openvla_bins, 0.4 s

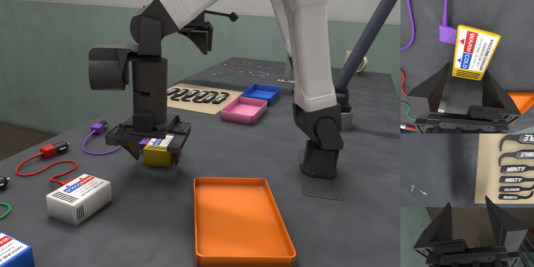R 26 -293 1262, -3 93 38, -20 36 -91, 75. L -82 44 696, -4 93 37, 98 10 -14, 75. Camera 319, 4 -93 -37

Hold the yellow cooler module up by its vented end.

128 128 128 128 128 128 255 128 130 129 129 128 127 154
